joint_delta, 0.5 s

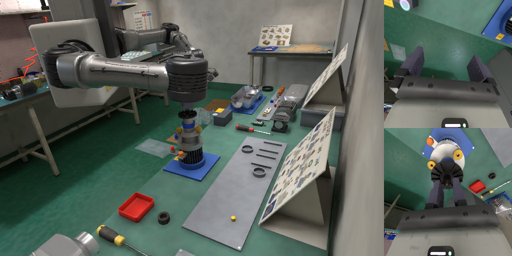R joints 86 24 -94 124 83 -87 80, 365 -30 283, 1 0 -100, 36 -93 0, 23. L joints 90 58 -108 126 79 -76 48, 400 250 233, 0 0 -100, -38 -92 0, 94. Torso joints 451. Base. Camera 430 -943 637, -5 89 -45, 100 2 -8

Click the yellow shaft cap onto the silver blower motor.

R482659496502481518376505 L500500500499499500500500 B500500500
